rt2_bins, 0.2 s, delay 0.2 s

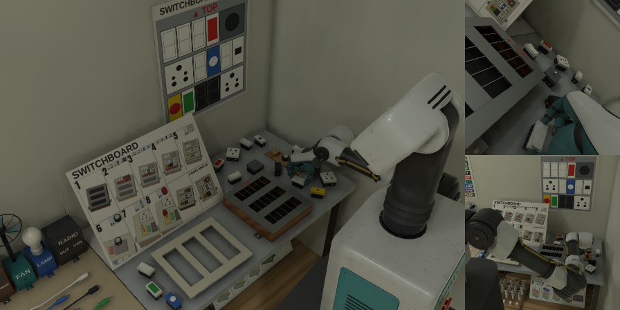R 456 -490 33, 0 0 -100, 99 12 0, 23, tips 15 20 124, 14 73 125, 6 43 71, -10 40 63, -21 39 57. Base. Camera -114 526 1051, 50 -60 -63, -76 -65 0

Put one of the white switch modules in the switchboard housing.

0 128 129 145 128 128 128 233 127 120 132 126 135 132 128 128 127 128 128 127 128 128 127 128 128 128
